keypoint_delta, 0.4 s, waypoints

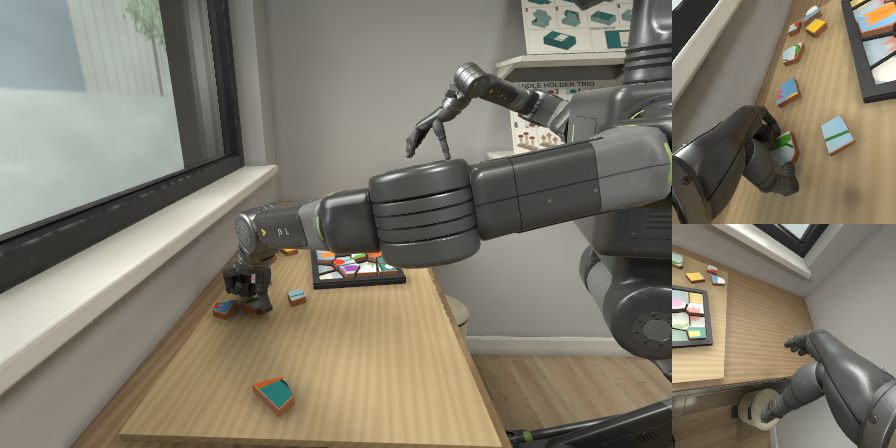R 263 139 1067, 0 100 0, -81 1 59, 96, tips 15 -12 123, 21 106 124, 4 106 125, -13 107 122, -28 104 102. L -167 375 647, 0 100 0, 56 0 -83, 31, tips 16 -15 107, 16 -79 107, 6 -43 74, -10 -40 66, -22 -39 60. Base. Camera 395, -1 31 95, 100 3 0

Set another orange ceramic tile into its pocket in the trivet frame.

R500500500 L500500500497500505504500495t501496499i501505500m500500500r500501500l500500500 B500500500
